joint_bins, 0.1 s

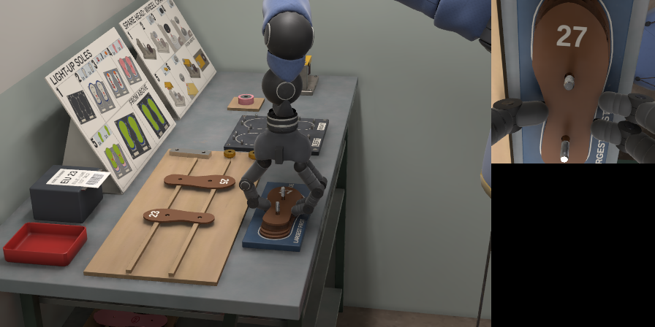R joints 115 37 -116 129 -69 8 20, 586 -145 32, 0 1 -100, -94 34 0, 45, tips 0 -36 159, 15 34 161, -15 29 159. Torso joints 596. Camera 870 1295 789, -13 -90 -41, -99 16 -3

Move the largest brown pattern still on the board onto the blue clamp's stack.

128 128 128 128 128 128 128 83 128 127 130 128 129 130 128 129 128 128
